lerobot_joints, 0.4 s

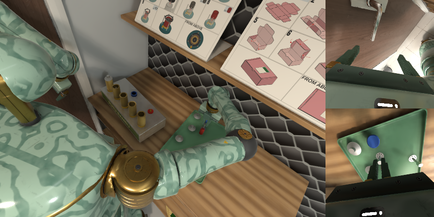R joints 92 55 -98 75 117 -90 69, 548 -412 57, -1 0 -100, -38 -93 0, 10. L joints 159 20 -131 138 156 -108 103, 310 251 283, 2 67 -74, -25 -72 -65, 110. Torso joints 290. Base. Camera -32 -308 772, 63 15 -76, 32 -94 8
{"right_j1.pos": 92.0, "right_j2.pos": 55.1, "right_j3.pos": -98.1, "right_j4.pos": 75.0, "right_j5.pos": 116.6, "right_j6.pos": -90.3, "right_j7.pos": 69.1, "right_grip.pos": 9, "left_j1.pos": 159.1, "left_j2.pos": 20.5, "left_j3.pos": -131.4, "left_j4.pos": 138.1, "left_j5.pos": 155.9, "left_j6.pos": -108.3, "left_j7.pos": 103.3, "left_grip.pos": 100, "t1.pos": 289.7, "forward.pos": 0.0, "left.pos": 0.0, "turn_left.pos": 0.0}

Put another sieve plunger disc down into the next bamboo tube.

{"right_j1.pos": 95.4, "right_j2.pos": 55.6, "right_j3.pos": -98.0, "right_j4.pos": 78.4, "right_j5.pos": 118.9, "right_j6.pos": -94.7, "right_j7.pos": 73.6, "right_grip.pos": 0, "left_j1.pos": 159.1, "left_j2.pos": 20.5, "left_j3.pos": -131.4, "left_j4.pos": 138.1, "left_j5.pos": 155.8, "left_j6.pos": -108.3, "left_j7.pos": 103.2, "left_grip.pos": 100, "t1.pos": 289.7, "forward.pos": -0.1, "left.pos": 0.1, "turn_left.pos": 0.0}
